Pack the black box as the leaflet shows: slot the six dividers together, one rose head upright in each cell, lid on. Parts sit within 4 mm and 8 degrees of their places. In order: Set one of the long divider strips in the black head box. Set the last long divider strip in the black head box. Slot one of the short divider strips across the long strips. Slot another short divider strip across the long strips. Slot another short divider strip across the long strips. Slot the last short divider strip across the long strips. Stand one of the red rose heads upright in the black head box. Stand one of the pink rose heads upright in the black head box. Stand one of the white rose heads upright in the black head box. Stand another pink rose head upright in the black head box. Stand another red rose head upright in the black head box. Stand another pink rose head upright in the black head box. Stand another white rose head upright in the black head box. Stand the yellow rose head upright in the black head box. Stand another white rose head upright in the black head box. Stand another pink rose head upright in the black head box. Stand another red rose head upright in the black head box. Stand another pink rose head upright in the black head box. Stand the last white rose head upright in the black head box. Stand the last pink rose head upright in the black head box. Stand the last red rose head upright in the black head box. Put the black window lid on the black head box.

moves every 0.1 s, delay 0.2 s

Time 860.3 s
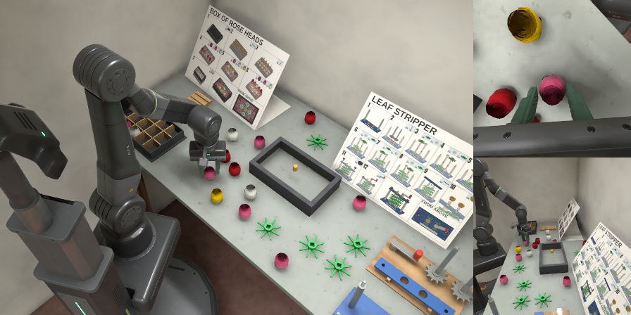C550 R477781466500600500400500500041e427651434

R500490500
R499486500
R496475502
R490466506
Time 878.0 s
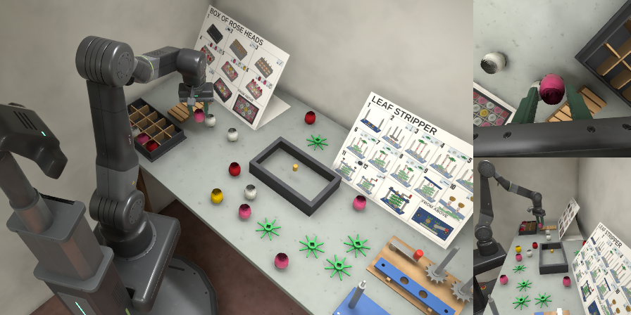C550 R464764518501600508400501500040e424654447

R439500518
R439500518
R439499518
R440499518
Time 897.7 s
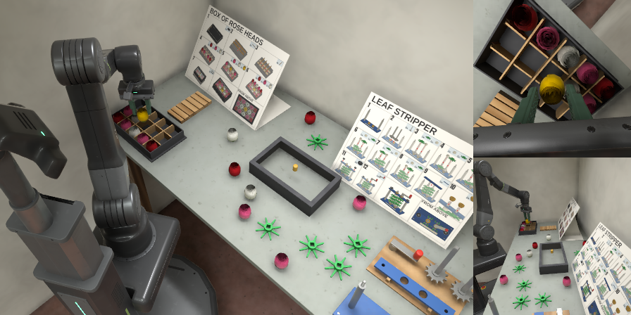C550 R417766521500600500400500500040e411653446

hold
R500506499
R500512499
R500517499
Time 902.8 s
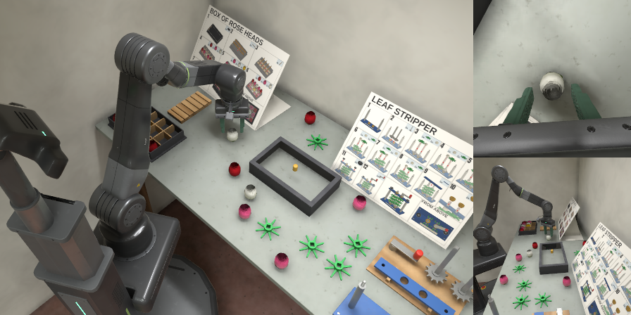C550 R496779510500600500400500500054e443662460

hold
hold
hold
hold
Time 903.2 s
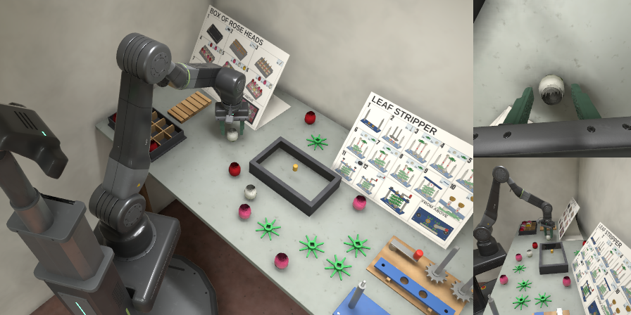C550 R496781509500600500400500500044e443663462

hold
R500499500500500500494
R500496500
R499493499
R499490499
R498485499
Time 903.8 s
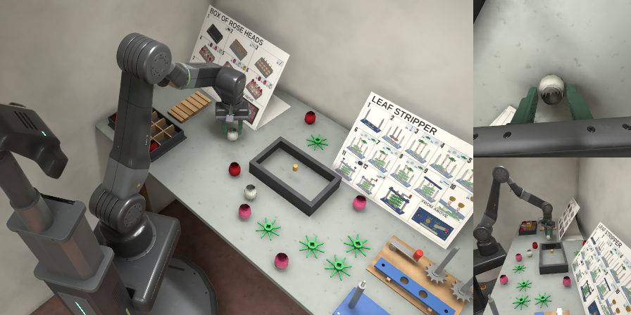C550 R496781510500600500400500500041e443663461

R495474499
R488465499
R473469500
R458479500
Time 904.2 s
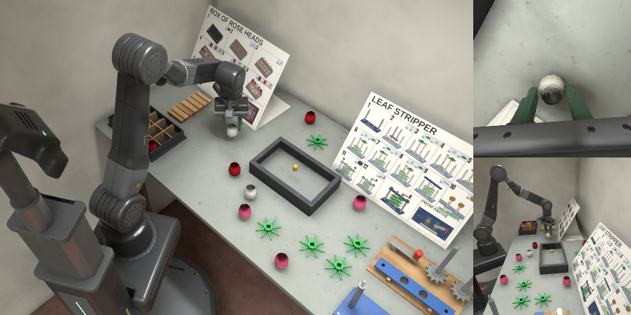C550 R495774510500600500400500500041e441660458

R446490500
R439497501
R437500501
R436500500
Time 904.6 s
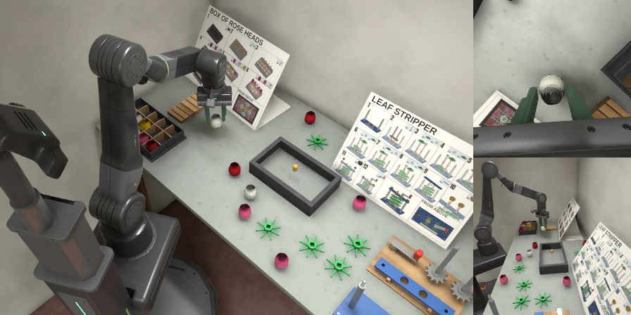C550 R479764510500600500400500500041e430655449

R436500500
R437500501
R441500501
R446501501
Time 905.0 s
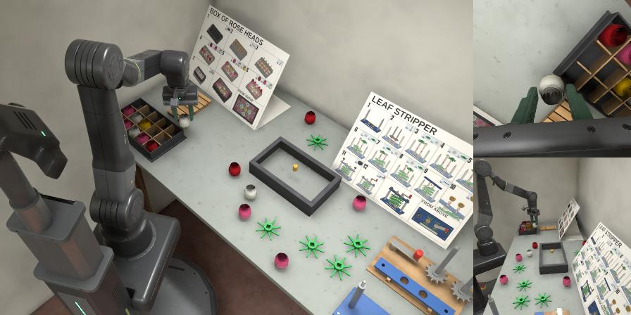C550 R455764511501600500400501500041e419652442

R460504501
R475506500
R488505500
hold
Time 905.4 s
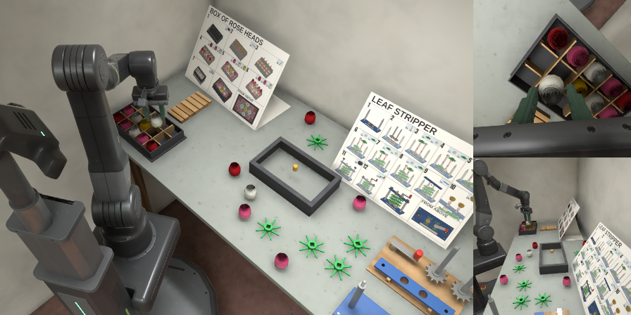C550 R429765512501600500400501500041e414651439

hold
hold
hold
hold
R501500500
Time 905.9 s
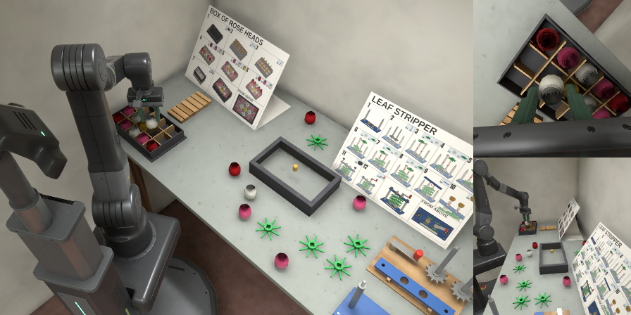C550 R426766512500600500400500500041e413652439

hold
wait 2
R500505500
R500512500
R500517499
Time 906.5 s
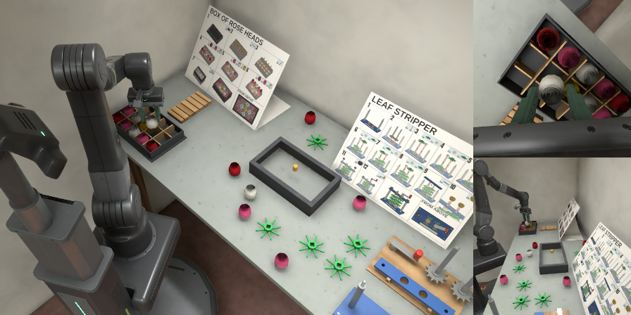C550 R426766512500600500400500500041e413652439

R500518499
R500518499
R500516499
R500513499
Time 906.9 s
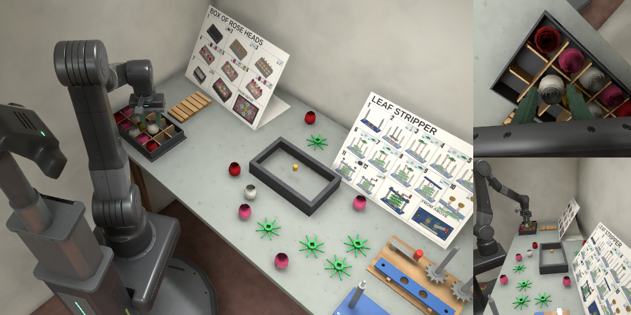C550 R426774512500600500400500500041e413653444

R500508500500500500513
R500504500
hold
hold
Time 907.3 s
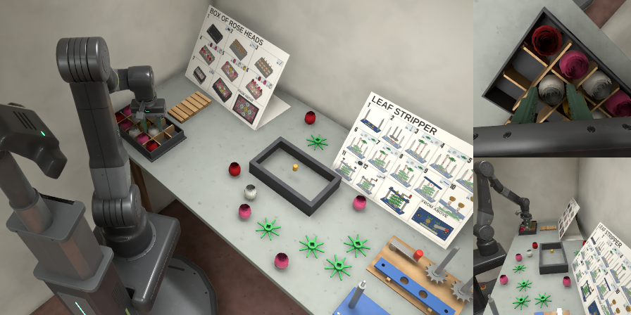C550 R426779512500600500400500500041e413654449

hold
hold
R501498499
R501492499
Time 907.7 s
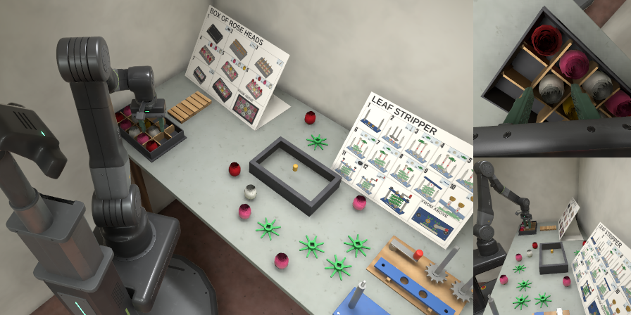C550 R426779512500600500400500500054e413654449

R501483499
R505475494
R512471487
R525479474
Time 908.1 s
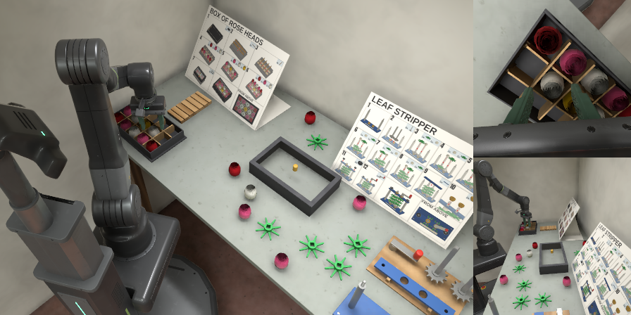C550 R426774512500600500400500500054e413653446

R535489463
R541496457
R544499455
R545500455
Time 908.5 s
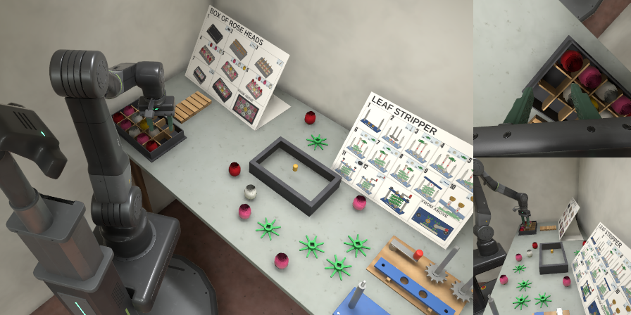C550 R438766499499600500400499500054e415650432

R544500454
R544500454
R545500455
R545501454
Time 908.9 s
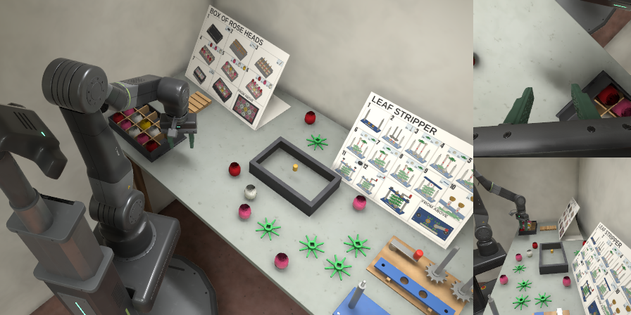C550 R457766479499600501400499500054e415650422

R545500454
R545500455
R545500455
R545501454
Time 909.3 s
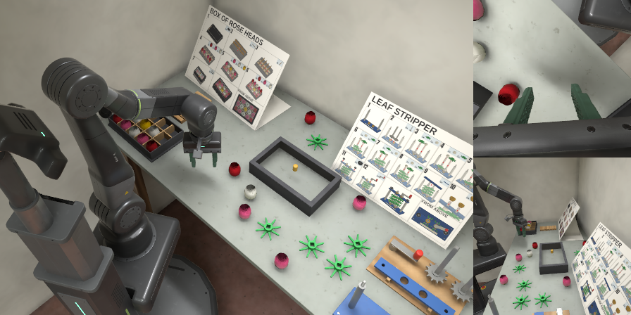C550 R476766459499600501400499500054e415650420

R545501454
R542502457
R537504461
R527508472
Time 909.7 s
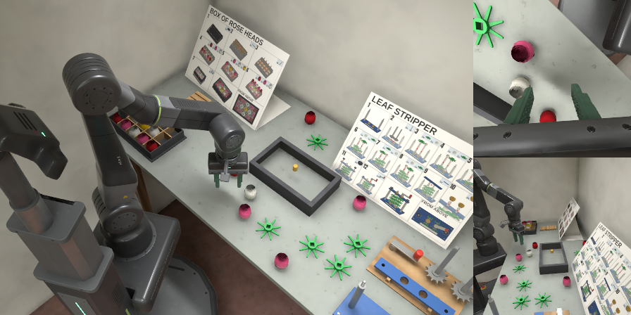C550 R495767439499600501400499500054e423650423

R516511484
R507508494
hold
hold
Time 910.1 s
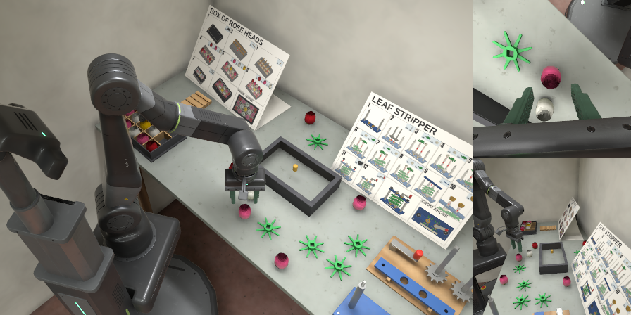C550 R504770429499600501400499500054e434652425

R499500500
hold
hold
hold
R499500501
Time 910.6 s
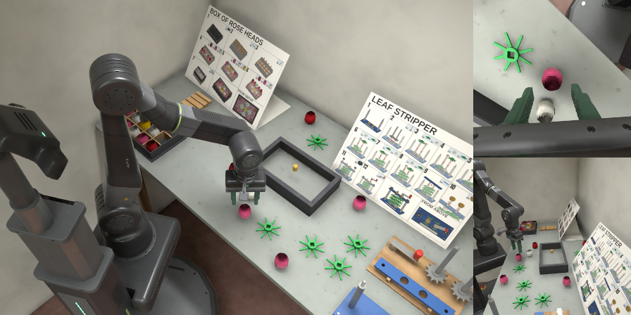C550 R505771429500600500400500500054e435652425

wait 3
R499505500
R499511500
R500515501
R499516501
R499515500
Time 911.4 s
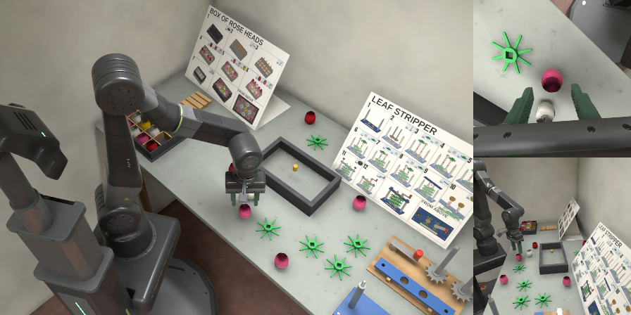C550 R505773429500600500400500500054e436652425

R499513500
R499509500
R499505500500500500482
hold
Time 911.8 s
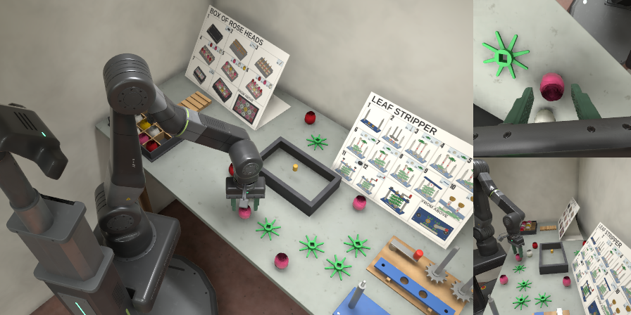C550 R505780429500600500400500500054e442653427

hold
hold
hold
hold
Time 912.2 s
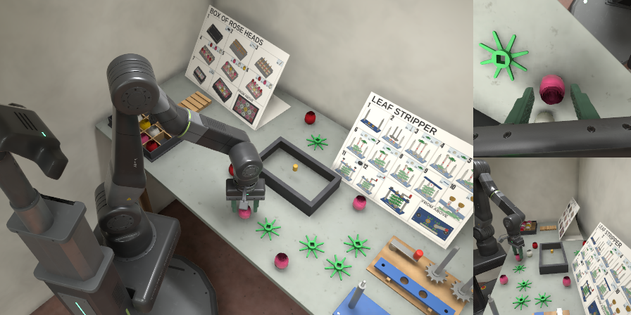C550 R505781429500600500400500500042e443654427

R499499500500500500494
R499497500
R499493501
R499490501
R499486501
R497475503
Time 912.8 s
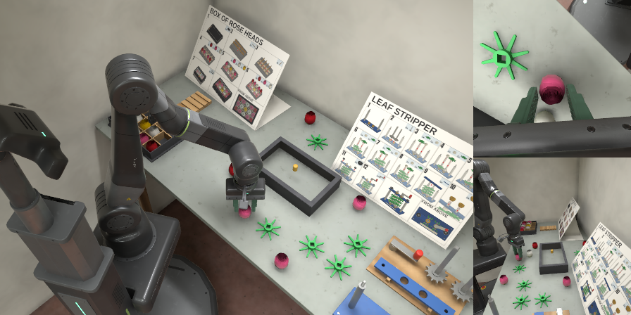C550 R505780429500600500400500500041e442653427

R492466507
R483470516
R475479525
R467489534
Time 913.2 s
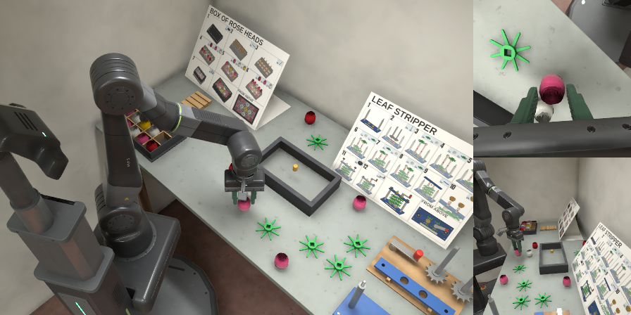C550 R504772430500600500400500500041e433651425

R461497540
R458500543
R458500543
R458500542
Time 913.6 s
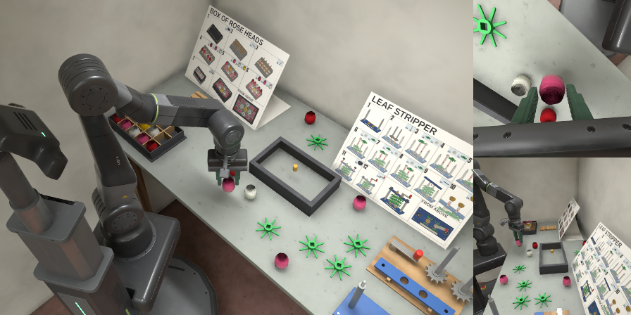C550 R490764445500600499400500500041e420650422

R458501542
R458500543
R459500543
R459500543
